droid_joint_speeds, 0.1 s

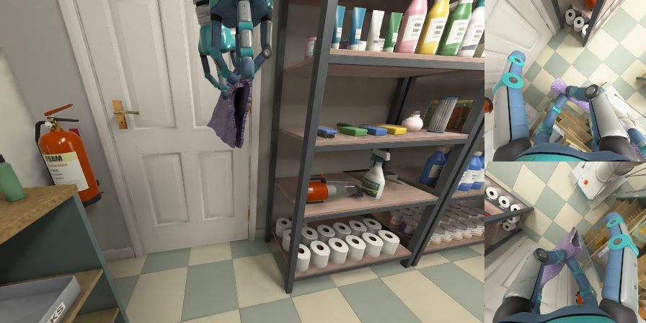R joints 117 29 -87 77 -62 88 157, 451 -8 244, 1 -2 -100, -5 100 -2, 3, tips 0 -5 121, 76 0 122, 0 11 121, -83 0 119. L joints 104 21 -70 43 -91 83 -42, 638 36 248, 32 -14 -94, 3 -99 15, 1, tips 0 9 122, 75 0 122, 0 -5 119, -75 0 122. Torso joints 435. Base. Head -1 20. Camera 169 -2 209, 94 -2 -34, -2 -100 0

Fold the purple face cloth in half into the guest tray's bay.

[0.00, -0.04, 0.00, -0.05, 0.00, 0.01, -0.01, 1.00, 0.000, 0.000, 0.000, 0.000, 0.000, 0.000, 0.000, 0.000, 0.000, 0.000, 0.000, 0.000, 0.00, -0.01, 0.00, -0.03, 0.00, 0.00, -0.02, 1.00, 0.000, 0.000, 0.000, 0.000, 0.000, 0.000, 0.000, 0.000, 0.000, 0.000, 0.000, 0.000, 0.000, 0.247, 0.000, 0.00, 0.00, 0.00]
